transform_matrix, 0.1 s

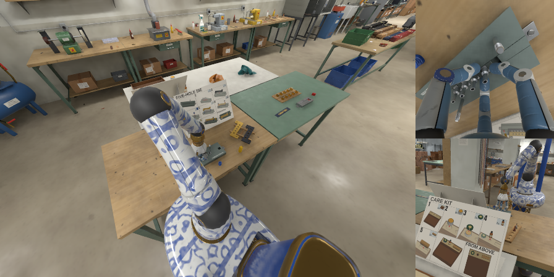R 343 -212 37, 0 -1 -100, 100 9 0, 18, tips 0 -17 146, 15 9 147, -15 8 146. Base. Camera -7 94 761, 44 -48 -76, -74 -68 0
matrix: -0.094 0.996 -0.002 0.343 0.996 0.094 -0.006 -0.212 -0.006 -0.003 -1.000 0.037; gripper: 0.018; thumb: 0.000 -0.017 0.146; index: 0.015 0.009 0.147; middle: -0.015 0.008 0.146
base: 0.000 0.000 0.000

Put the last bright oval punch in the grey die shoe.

matrix: -0.099 0.995 0.001 0.344 0.995 0.099 -0.009 -0.213 -0.009 0.000 -1.000 0.053; gripper: 0.023; thumb: 0.000 -0.020 0.146; index: 0.016 0.009 0.147; middle: -0.017 0.009 0.146
